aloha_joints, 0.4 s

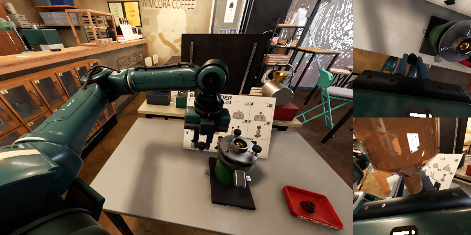R joints 95 76 -105 84 6 73 80, 478 -301 312, 17 98 1, 98 -17 0, 42. L joints 98 35 -82 114 101 -99 101, 383 105 239, 0 0 -100, 36 -93 0, 24. Torso joints 342. Base. Head 29 35. Camera 107 42 528, 72 39 -57, 48 -88 0
[1.711, 0.619, -1.432, 1.987, 1.767, -1.724, 1.761, 0.22, 1.657, 1.320, -1.826, 1.458, 0.101, 1.269, 1.389, 0.38, 0.342, 0.000, 0.000, 0.000, 0.501, 0.606]

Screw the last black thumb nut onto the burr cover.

[1.751, 0.436, -1.479, 1.744, 1.765, -1.703, 2.401, 0.14, 1.656, 1.320, -1.826, 1.459, 0.102, 1.269, 1.386, 0.29, 0.343, 0.000, 0.000, 0.000, 0.499, 0.605]
